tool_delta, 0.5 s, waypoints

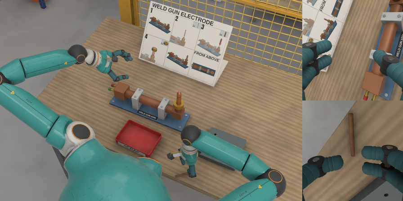R 107 1303 677, 0 100 -1, -26 1 97, 22, tips 0 -20 130, 12 19 131, -12 19 131. L -132 1090 1023, 70 64 30, -13 53 -84, 56, tips 0 37 145, 12 -36 146, -12 -37 147. Base. Camera 1356, -2 79 62, 100 3 0

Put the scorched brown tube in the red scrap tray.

R505499558500500500501t500500500i500500500m500500500 L500500500500500500501t500500500i500500500m500500500
